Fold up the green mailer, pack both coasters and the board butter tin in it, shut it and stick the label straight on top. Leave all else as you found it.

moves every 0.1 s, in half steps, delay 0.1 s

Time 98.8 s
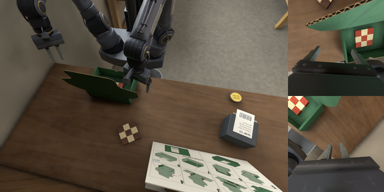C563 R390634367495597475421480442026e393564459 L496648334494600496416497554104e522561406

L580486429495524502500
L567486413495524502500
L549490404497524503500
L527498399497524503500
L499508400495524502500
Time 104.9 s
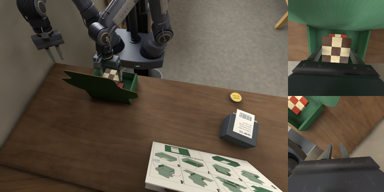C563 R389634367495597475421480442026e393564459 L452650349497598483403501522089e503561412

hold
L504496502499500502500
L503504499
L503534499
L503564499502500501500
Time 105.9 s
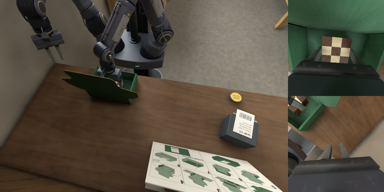C563 R389634367495597475421480442026e393564459 L452671348496599483402500521089e494565406

L504504502
hold
hold
L502498501500500500515
hold
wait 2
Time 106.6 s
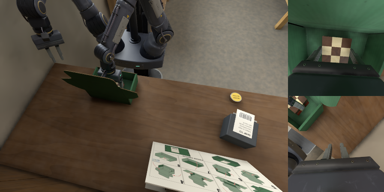C563 R389634367495597475421480442026e393564459 L452672348496599483402500521104e494566406

hold
hold
L502482505
L503448508
L504424510
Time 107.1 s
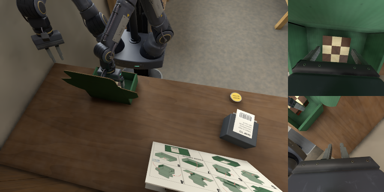C563 R389634367495597475421480442026e393564459 L453664349496599483402500521104e496564408

L505420513
L527436507
L571460497503500499500
L600480490
L610486486503500499500
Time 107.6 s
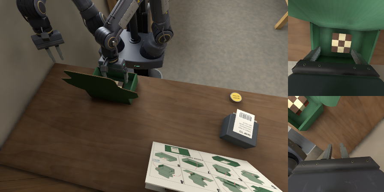C563 R389634367495597475421480442026e393564459 L465652349496599484402499521104e512560412

L609486488503500499500
L609488489503500499500
L607492489503500499500
L609494488503500497500
L607498489503500497500
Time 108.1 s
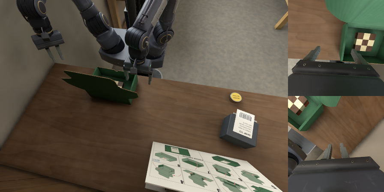C563 R390634367495597475421480442026e393564459 L495650345497599487402499522104e533559415

L607502489503500499500
L607504489503500499500
L609508489503500499500
L607508489503500499500
L607508489503500497500
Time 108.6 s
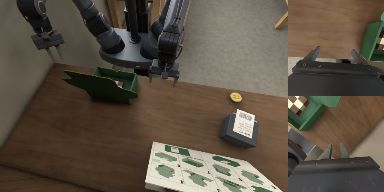C563 R390634367495597475421480442026e393564459 L525652342497599490402499522104e543561417

L607510489503500497500
L605510488503500499500e488500482
L607510489503500499500
L606510490
L608512491503500497500
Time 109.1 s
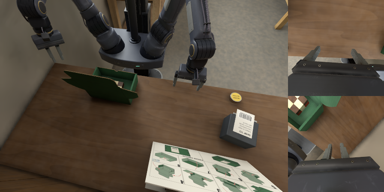C563 R390634367495597475421480442026e393564459 L557655338497600494403499522104e541562411

L608512491
L604510490
L605510492503500499500
L605512492503500497500
L607514493
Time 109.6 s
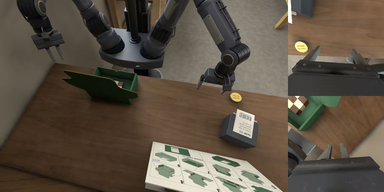C563 R390634367495597475421480442026e393564459 L586659335499600497403499522104e541567394

L605512492501500498500
L605512492503500499500e533548436
L605512492503500499500e542556437
L607512493503500497500
L584510496
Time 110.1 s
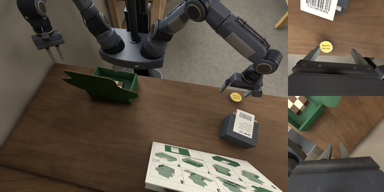C563 R390634367495597475421480442026e393564459 L613662333499600500403499522104e553581378

L538504498
hold
hold
hold
hold
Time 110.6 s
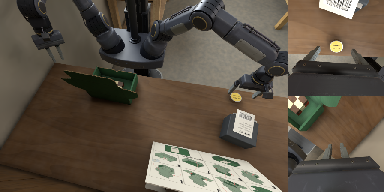C563 R390634367494597475421480442026e393564459 L618663333500600500403500522104e556584376

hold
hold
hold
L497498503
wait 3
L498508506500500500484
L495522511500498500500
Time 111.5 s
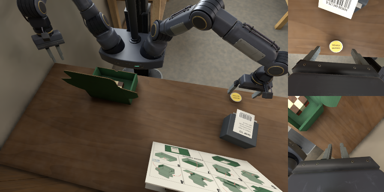C563 R390634367494597475421480442026e393564459 L617663333500600500403500522104e555584376

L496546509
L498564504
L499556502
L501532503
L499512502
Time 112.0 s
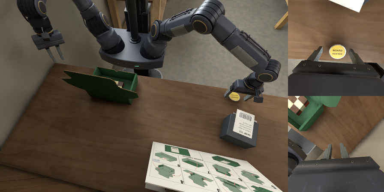C563 R390634367495597475421480442026e393564459 L617677334500600500402500521088e557587374

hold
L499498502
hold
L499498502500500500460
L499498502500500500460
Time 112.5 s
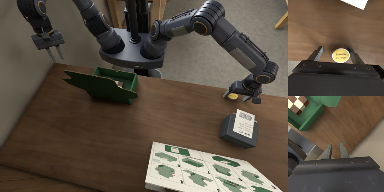C563 R390634367495597475421480442026e393564459 L617677334500600500402500522088e557587374

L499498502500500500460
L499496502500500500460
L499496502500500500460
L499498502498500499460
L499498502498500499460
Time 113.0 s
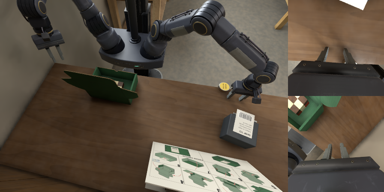C563 R390634367494597475421480442026e393564459 L617677334500600500402500521036e557587374

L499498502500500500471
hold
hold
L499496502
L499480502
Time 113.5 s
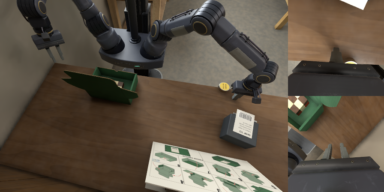C563 R390634367494597475421480442026e393564459 L617677334500600500402500521000e557587374

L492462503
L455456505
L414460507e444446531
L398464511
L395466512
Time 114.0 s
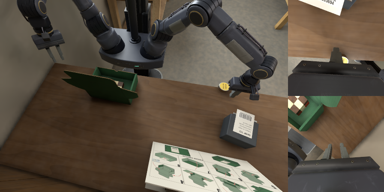C563 R390634367494597475421480442026e393564459 L604668335500600500402500521000e547576381

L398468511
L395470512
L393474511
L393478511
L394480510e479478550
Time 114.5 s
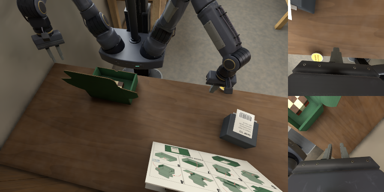C563 R390634367494597475421480442026e393564459 L576660338500600500402500521000e538565398

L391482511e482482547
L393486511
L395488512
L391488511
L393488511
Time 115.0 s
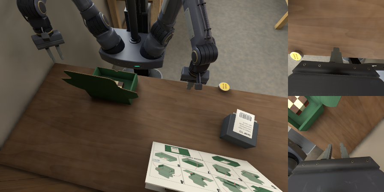C563 R390634367495597475421480442026e393564459 L546656340501600500402501521000e535561409

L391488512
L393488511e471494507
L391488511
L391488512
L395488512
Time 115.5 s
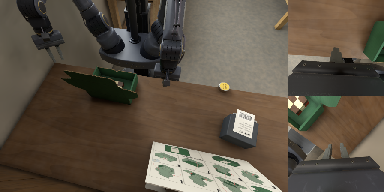C563 R389634367495597475421480442026e393564459 L513653343501600500402501521000e527559412

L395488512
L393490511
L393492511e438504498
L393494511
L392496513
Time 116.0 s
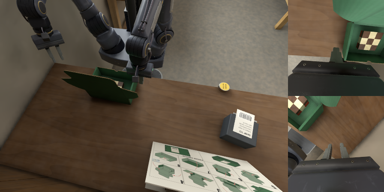C563 R389634367495597475421480442026e393564459 L484651346501600500402501521000e512560411

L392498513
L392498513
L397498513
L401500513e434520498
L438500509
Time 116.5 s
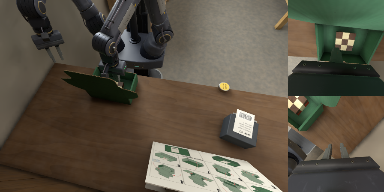C563 R389634367495597475421480442026e393564459 L454651349501600500402501521000e494564410

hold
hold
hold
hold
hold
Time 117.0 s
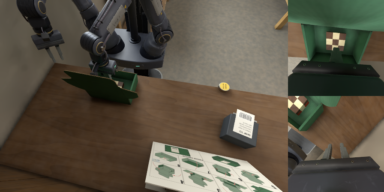C563 R389634367495597475421480442026e393564459 L452651349500600500402500521000e493565410

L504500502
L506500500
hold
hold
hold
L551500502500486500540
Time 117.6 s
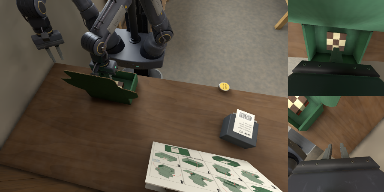C563 R389634367495597475421480442026e393564459 L453651349500600500402500521000e493565410

L601500502500472500540
L621500501500466500540
L618502502500464500540
L618502502500464500540e560486517
L618500502500466500540e558490518
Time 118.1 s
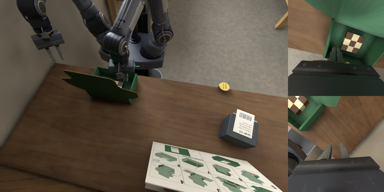C563 R389634367495597475421480442026e393564459 L483652349500600500400500491023e510560414

L616502503501466498540
L617502501501466498540
L618504502501464498536
L616506503500466500500
L618508502498466499500
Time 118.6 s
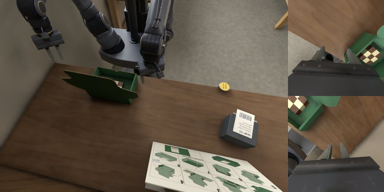C563 R389634367495597475421480442026e393564459 L514653349499600500409500459088e528559417

L617510501499466497500
L616512503501466498500e529504499
L618514502501464498500
L617514501499464497500
L614512502498466499500
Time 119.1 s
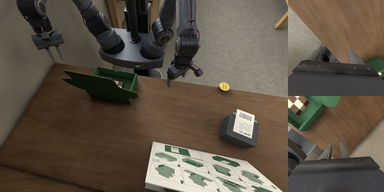C563 R390634367495597475421480442026e393564459 L547657350500600500428500431088e537560417

L614510502500466500500
L617510501501466498500
L615510501499466497500
L618510502498466499500
L615508501500466500500
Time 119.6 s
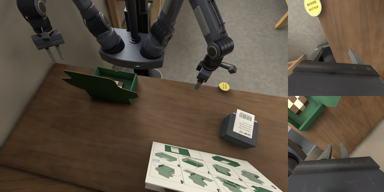C563 R390634367495597474421480442026e393564459 L575660350500600500451500413088e537563403

L617508501501464498500
L616510503499466497500
L607508504498468499500
L568504505498480499500
hold
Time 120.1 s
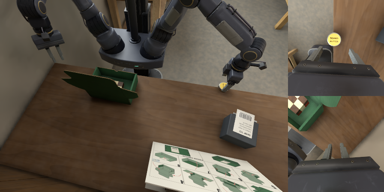C563 R390634367495597475421480442026e393564459 L605662350500600500480500402088e544572386

L501498503
hold
L499498502
hold
L499500502
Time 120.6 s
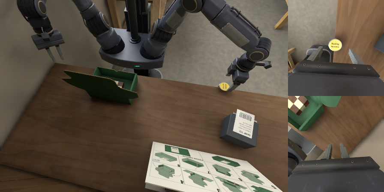C563 R390634367495597475421480442026e393564459 L606662350500600500480500402088e544572386

L502510501500498500500
L503524499
L501548498
L500564500e507526464
L501554503e504524469
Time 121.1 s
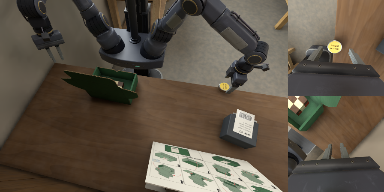C563 R390634367495597475421480442026e393564459 L606671349500600500481500402088e546576380

L499530502e504512484
L498512504e502504494
Le501502498
hold
L500498500
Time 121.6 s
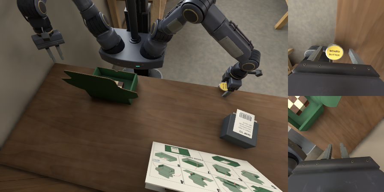C563 R390634367495597475421480442026e393564459 L607677350500600500481500402088e546578378

hold
hold
L497498501
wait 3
L499498502500500500460
L499498502500500500460
L499498502500500500460
hold
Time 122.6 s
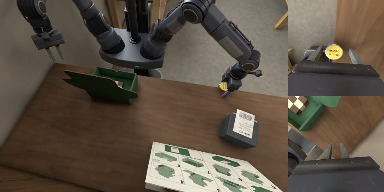C563 R390634367495597475421480442026e393564459 L606677349500600500481500402088e546578378

hold
L499500502500500500460
L499500502500500500460
L499500502500500500490
L498488495500500500490
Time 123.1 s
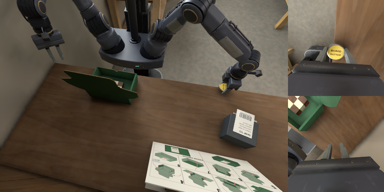C563 R390634367495597475421480442026e393564459 L606677349500600500481500402055e546578378

L494468482500500500490
L473452478
L436450482
L408452487500502500500
L398454490500510500500
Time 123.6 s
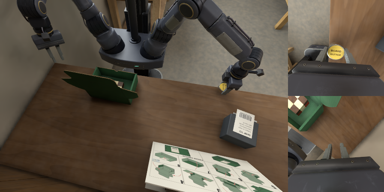C563 R390634367494597475421480442026e393564459 L597667345500600500481500402054e538571385

L400458490500516500500
L397464491502520501500
L396472495502522501500
L393476501499522502500e472478551
L392480504499522502500e473482549
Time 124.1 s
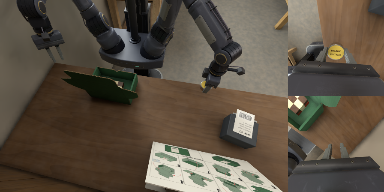C563 R390634367494597475421480442026e393564459 L568658342501600500465500406054e528562401

L391486506502522501500
L389492505502522501500
L390492508499522502500
L392492509499522502500
L392492509500522500500
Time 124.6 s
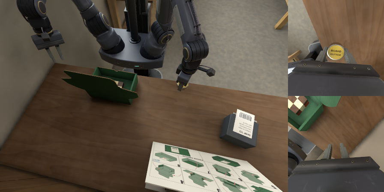C563 R390634367495597475421480442026e393564459 L535655343500600500444500417054e522559411

L392494509500522500500
L390494508499522502500
L390494508501522503500
L392492509501522503500
L390492508500522500500
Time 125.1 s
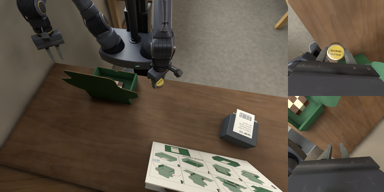C563 R390634367495597475421480442026e393564459 L508653345500600500430501429054e512559415

L392492509500522500500e448508504
L392494509499522502500e449510502
L392494509499522502500e452510501
L393492507499522502500e451514497
L393492507499522502500e450516496
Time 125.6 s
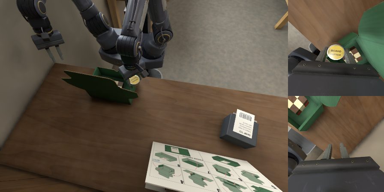C563 R389634367495597475421480442026e393564459 L475651347501600500415501447054e498562415

L392492509501522503500e450518494
L392492509501522503500
L419496507500518500500
L462498503
hold
